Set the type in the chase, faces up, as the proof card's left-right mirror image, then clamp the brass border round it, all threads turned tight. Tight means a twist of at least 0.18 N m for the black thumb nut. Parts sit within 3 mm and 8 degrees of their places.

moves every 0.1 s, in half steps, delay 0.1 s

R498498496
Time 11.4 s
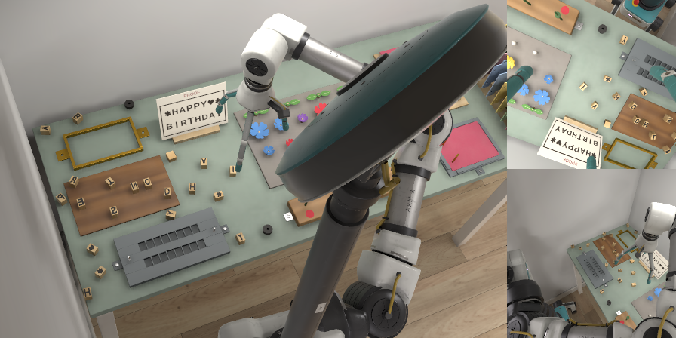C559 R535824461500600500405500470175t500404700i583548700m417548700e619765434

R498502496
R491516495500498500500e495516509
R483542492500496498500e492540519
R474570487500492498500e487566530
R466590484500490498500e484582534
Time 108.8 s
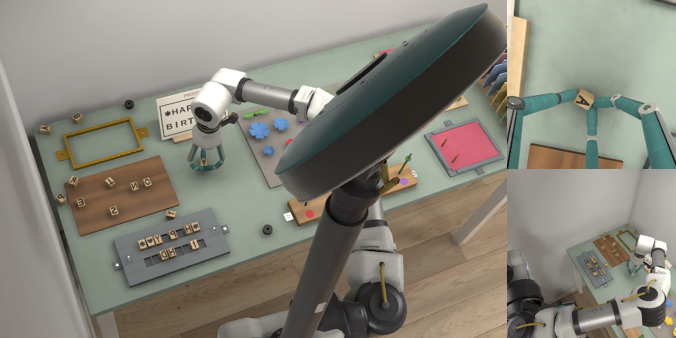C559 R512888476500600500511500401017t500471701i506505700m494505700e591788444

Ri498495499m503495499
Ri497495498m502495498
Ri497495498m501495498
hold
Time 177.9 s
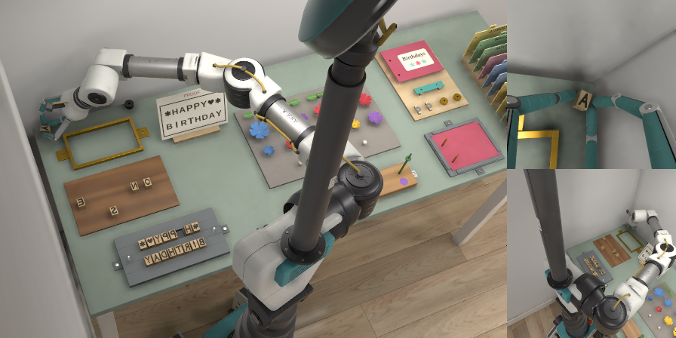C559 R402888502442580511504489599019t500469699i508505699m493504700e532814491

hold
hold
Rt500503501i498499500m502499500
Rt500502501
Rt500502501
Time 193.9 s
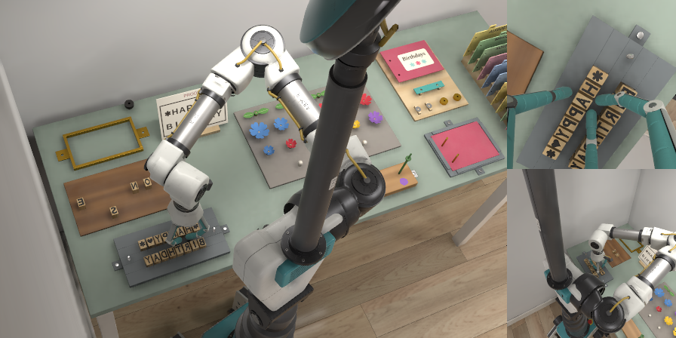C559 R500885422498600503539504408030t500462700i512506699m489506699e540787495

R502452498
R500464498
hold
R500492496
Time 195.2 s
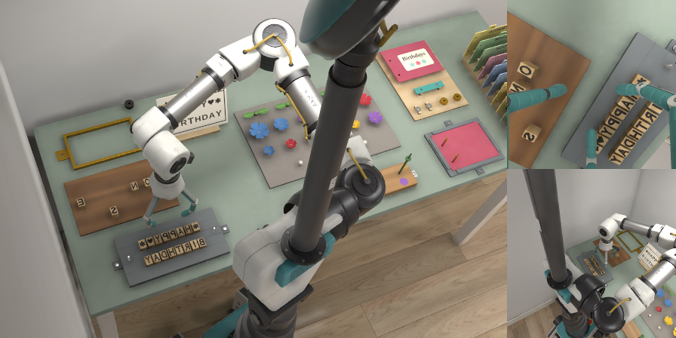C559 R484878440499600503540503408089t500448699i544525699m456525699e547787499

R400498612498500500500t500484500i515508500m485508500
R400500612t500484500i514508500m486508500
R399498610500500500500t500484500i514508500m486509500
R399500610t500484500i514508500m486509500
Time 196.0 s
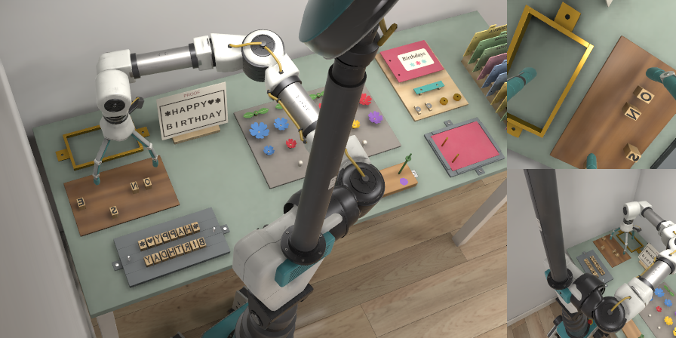C559 R452879477500600500540500408175t500405700i583547700m418548700e537796494

R446514560
R469512534
R486506516
hold
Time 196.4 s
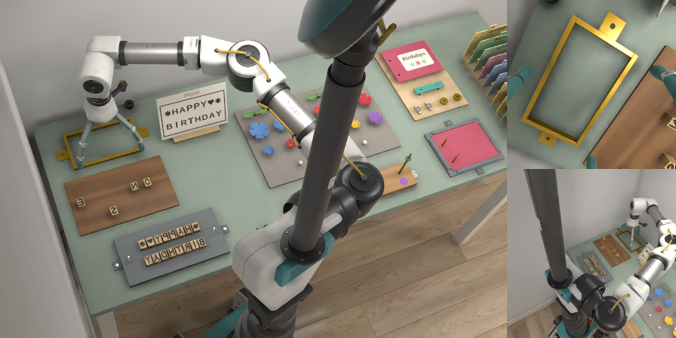C559 R444881487500600500540500408175t500403700i584548700m417548700e533799491

hold
R500498498500500500500
hold
hold
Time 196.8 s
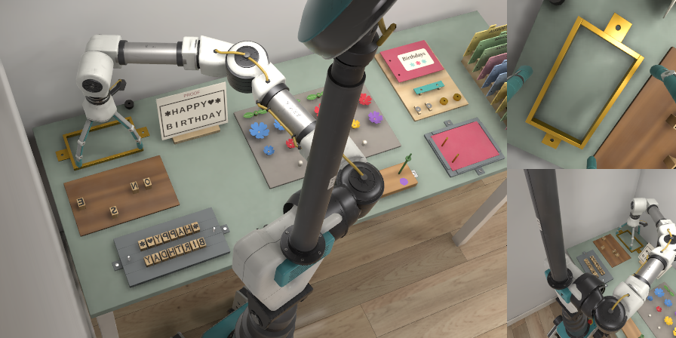C559 R443881487500600500540500408175t500403700i584548700m417548700e533799491

hold
R499512494500502500500
R499528492
R499538492
R499540494
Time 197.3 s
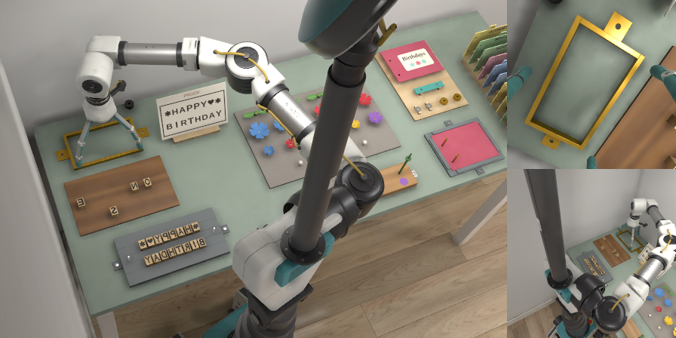C559 R443884487500600500539500408175t500403700i584548700m417548700e532801491

R500532496
R500526498
hold
hold
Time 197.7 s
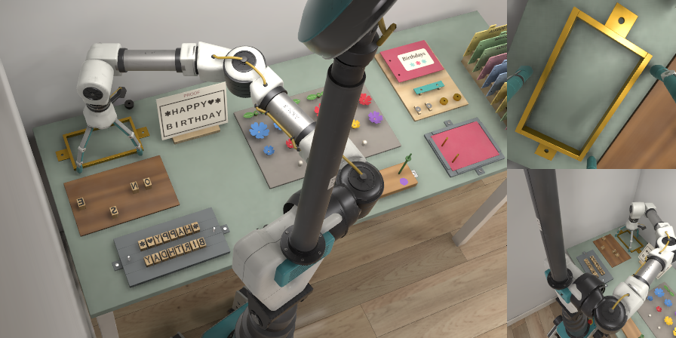C559 R443890487500600500539500408175t500403700i584548700m417548700e532803491

hold
hold
Rt500506500i495498500m505497500
Rt500511500i490495500m509494500
Rt500511500i490495500m509495500
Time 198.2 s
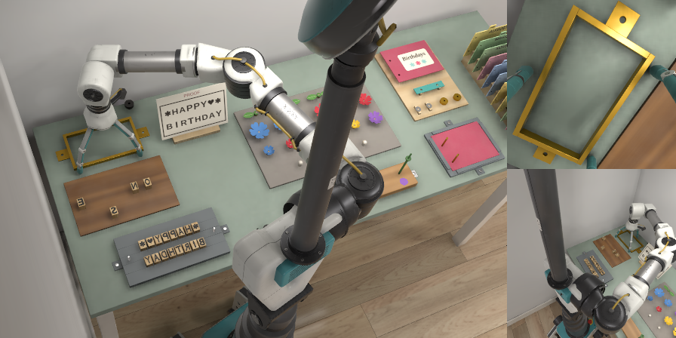C559 R443890487500600500539500408171t500408700i580546700m421546700e532804491

Rt500511500i491495500m509495500
Rt500504500i491495500m509495500
R500498496t500498500i501500499m509494499
Ri504501500m509493500
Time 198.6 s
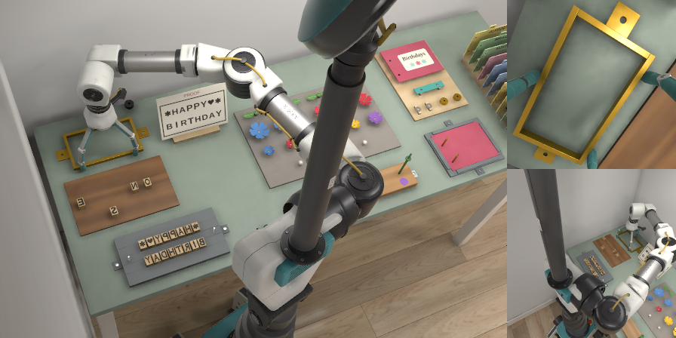C559 R443890487500600500539500408150t500415699i569541700m432541699e532804491

Rm510492500
Rt500505501i495497501m503496501
Rt500514503i485491502m509493502
Rt500521503i477487502m517488502
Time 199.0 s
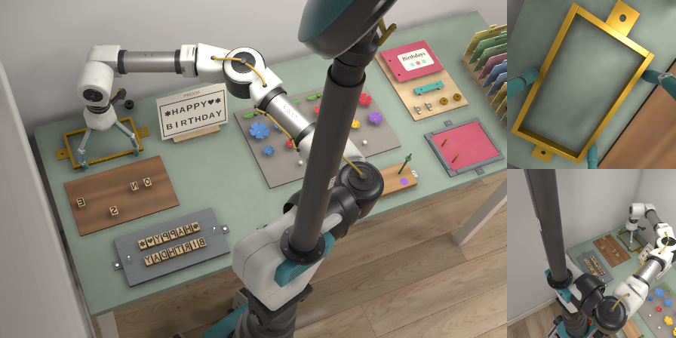C559 R443890487500600500539500408147t500413699i569540700m437538699e532804491

Rt500522503i481487502m521484501
Rt500522503i489486502m517483501
Rt500519503i493485501m512482501
Ri494484501m510481501
hold
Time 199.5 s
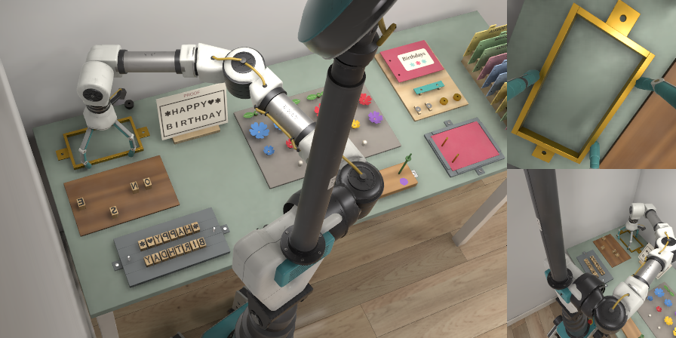C559 R443890487500600500539500408136t500414699i560538701m445537700e532804491

Ri494484501m508480500
hold
R500494498t500521504i495485501m507480501
R501470494i496485501m506481501
R506442485t500522504i497486501m505481501
R518424460e515450508
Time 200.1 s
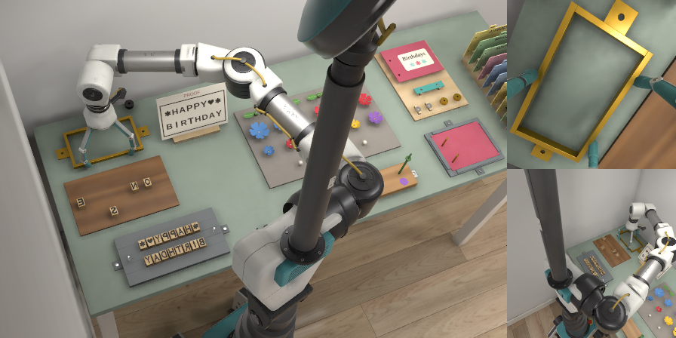C559 R443888486500600500539500408136t500412699i560536701m444535701e532802491

R533420430i499486500m505481500
R546438404
R554460391
R558478383
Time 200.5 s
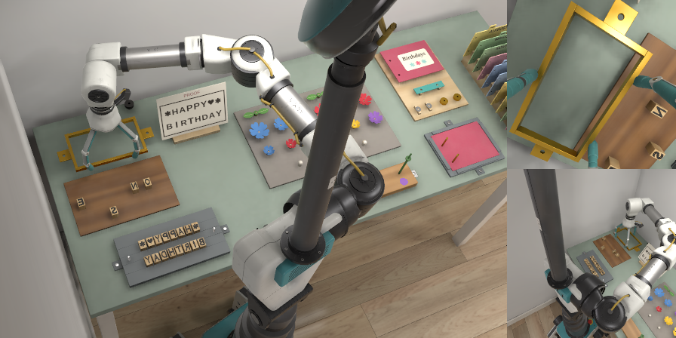C559 R449878473500600500539500408136t500412699i560536701m444535701e536794493

R558488383
R561492381
R564494384
R568496386t499524504i499485500m505482500
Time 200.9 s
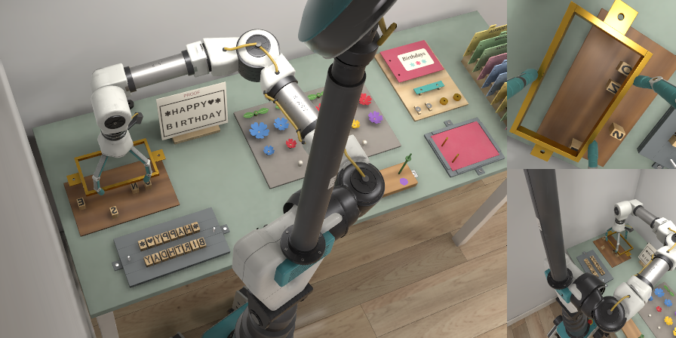C559 R459877455499600500539500408136t500412699i560536701m444535701e538791494

R572496389
R577496393e497482494
R581496396e497482494
R585496398e495482492
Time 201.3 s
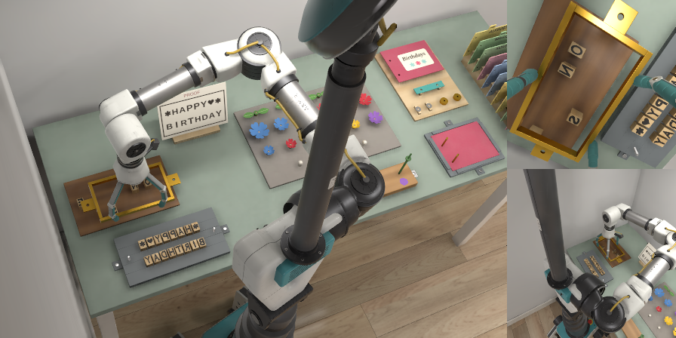C559 R471877437499600500539500408137t500412699i560536701m444535701e538788493

R588496402e493482491
R590496402
R590498406
R587500410
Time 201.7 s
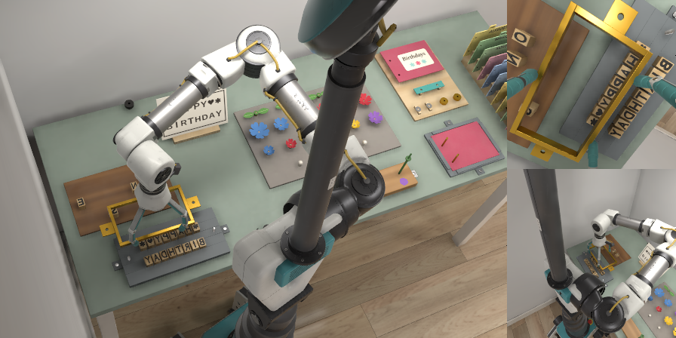C559 R485877421499600500539500408137t500412699i561536701m444535701e536785491

R580504419t499525504i499486500
R556514440
R534522462
R514520482
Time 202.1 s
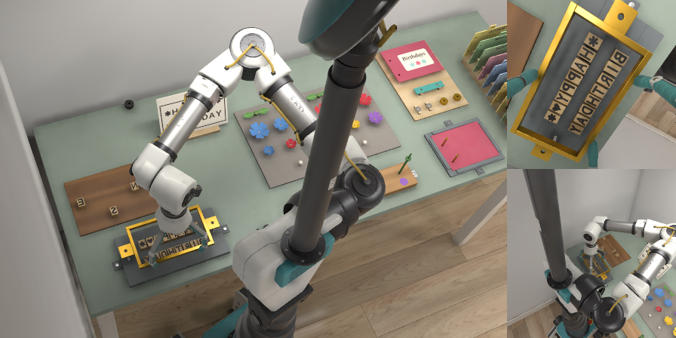C559 R495879410499600500539500408137t500412699i561536701m444535701e532785488

R505510493
hold
hold
hold
R498494500
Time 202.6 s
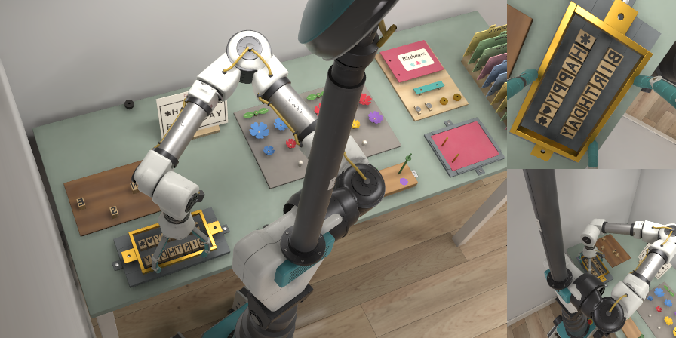C559 R496881410500600500539500408137t500412699i561536701m444535701e531786488

R498494500500498500500
R498496500
hold
R500502498
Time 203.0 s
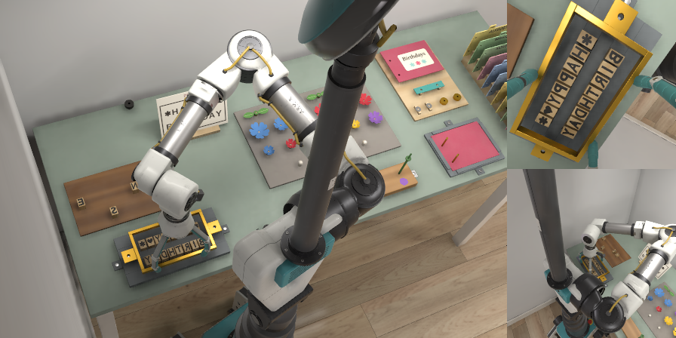C559 R496881410500600499540499408137t500412699i561536701m444535701e532786488

R500504498502500500500
R500508498
R500510498
R500512498
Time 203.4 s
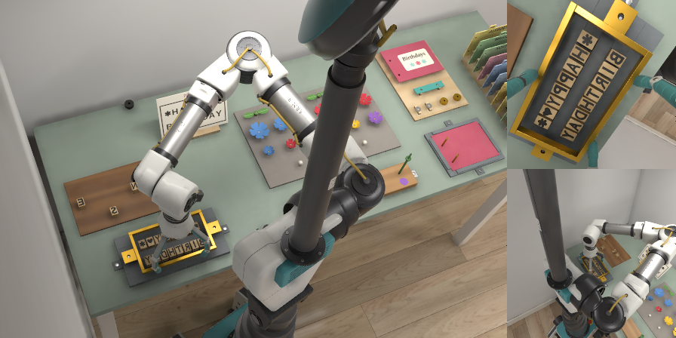C559 R496883410500600500540499408137t500412699i561536701m444535701e531787488

R500514498
R500514496
R500512496
hold
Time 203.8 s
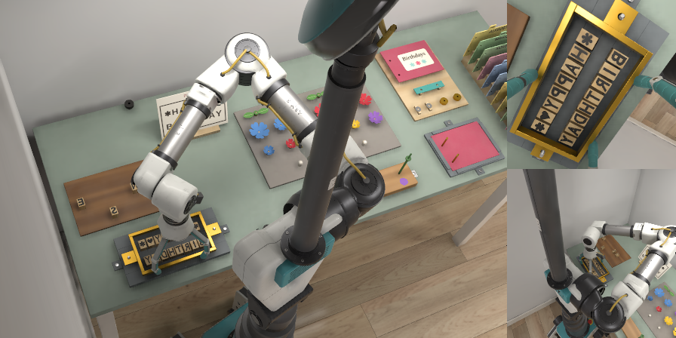C559 R496886410500600499540499408137t500412699i561536701m444535701e531789488

R500500498
hold
R500496498
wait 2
Rt500503502i506503499m492504499
Ri507504499m490506498
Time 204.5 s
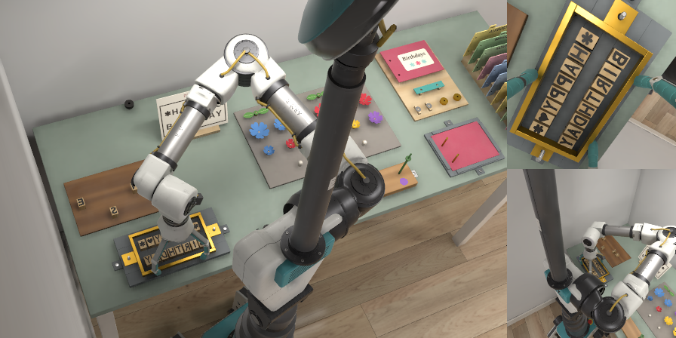C559 R496886410500600499540499408138t500412699i561536701m443536701e531789488

Rt500503502i508504499m489506498
Rt500503502i506502499m492504498
R502502496t500503502i503501500m498501501
Rt500501502i501500501m501499502
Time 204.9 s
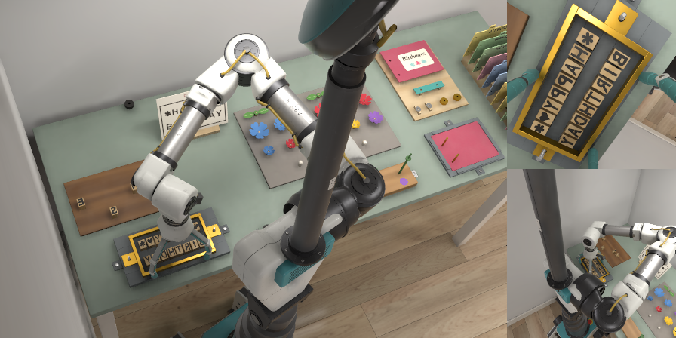C559 R496886411500600500540500408153t500413701i570541700m431543699e531789488

Rt500498500i499500501
Rt500494499m502499501
Rt500489496
hold
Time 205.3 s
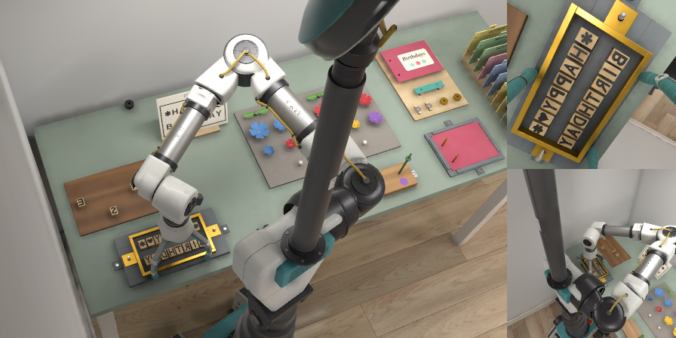C559 R496886410500600500540500408156t500405699i569541701m434541701e530789488

Rt500496499i500499499m499499499
Rt500501501
Rt500503502m498499499
hold
R498492498
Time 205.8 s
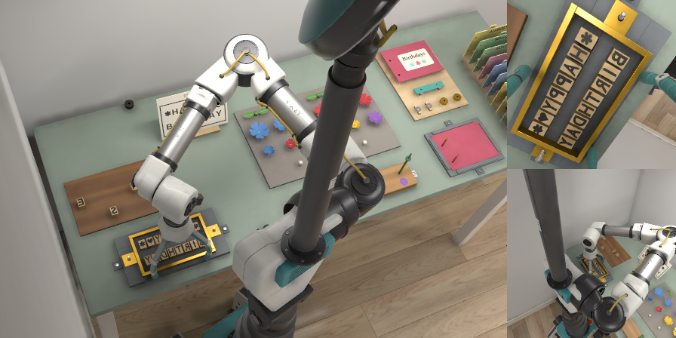C559 R496886410500600500540500408157t500403699i569540700m433540700e531789488

R500480498
R500466498
R500452498
R500454498
